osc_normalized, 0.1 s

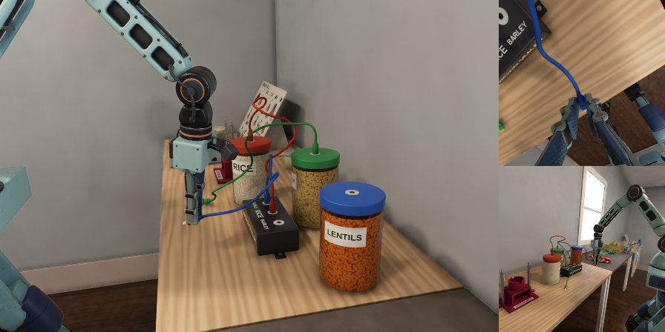R 482 -31 123, -9 14 -99, -42 -90 -9, 14. Base. Camera 456 -828 487, 18 93 -32, 98 -20 -4

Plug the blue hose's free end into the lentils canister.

[0.105, -0.052, 0.095, -0.040, -0.107, 0.010, 0.99, 0.000, 0.000, 0.000]
